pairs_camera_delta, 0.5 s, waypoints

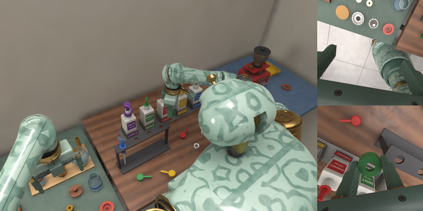R 56 26 1095, -1 71 70, -26 68 -69, 36. L -285 210 722, -1 71 71, 79 -42 44, 110. Base. Camera 993, 2 -71 -71

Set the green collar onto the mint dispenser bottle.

R: position x=-113 y=-83 z=+36 rotation rx=+0.5 ry=-4.9 rz=-4.5 grip=-6 | L: position x=+0 y=+0 z=+0
